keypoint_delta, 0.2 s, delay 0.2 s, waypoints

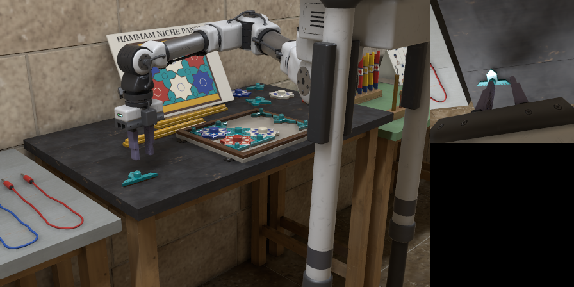R -184 440 1159, 0 100 1, 68 -1 73, 33. Base. Camera 504, -1 34 94, 100 2 0

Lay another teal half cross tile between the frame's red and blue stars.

R490508476500499500500499500 B500500500
